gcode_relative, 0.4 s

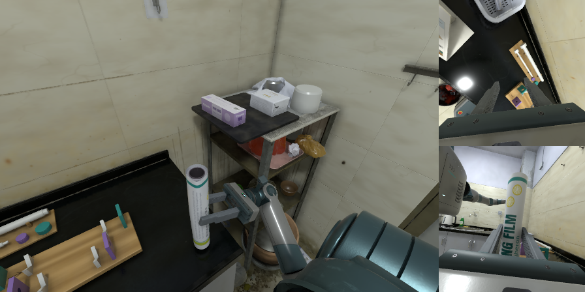R 404 -231 933, 16 94 31, 99 -17 0, 51. L 628 479 1056, 28 -29 -92, 80 -46 39, 70. Base. Head -41 35. Camera 120 -56 1384, 62 -53 -58, -65 -76 0

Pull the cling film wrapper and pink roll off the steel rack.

T1 G91 G1 X0.4 Y-0.3 Z-4.9 A0.0 B0.0 C0.0 S65.6
